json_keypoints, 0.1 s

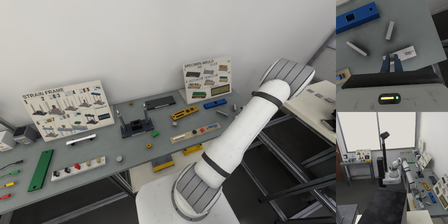R 384 -561 56, 43 -11 -90, -25 -97 0, 11. Base. Camera -2 124 734, 63 -22 -75, -33 -94 0
{"arm": {"points": [332.3, -547.9, 163.6, 387.8, -546.3, 56.1, 380.0, -576.2, 56.0]}, "base": [0.0, 0.0, 0.000]}

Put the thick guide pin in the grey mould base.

{"arm": {"points": [332.3, -548.0, 168.3, 386.4, -551.6, 60.8, 381.4, -570.9, 60.8]}, "base": [0.1, 0.0, -0.001]}
